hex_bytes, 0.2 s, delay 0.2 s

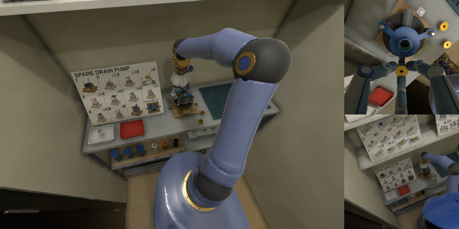R 38 526 507, 0 100 0, 35 0 -94, 20, tips 0 -17 146, 15 9 146, -16 9 146. Base. Head -11 55. Camera 675, 0 81 58, 100 0 0

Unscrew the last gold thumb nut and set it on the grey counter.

7FC8038037EA800D32D2F8007E28028118118037ED811803800800800800800
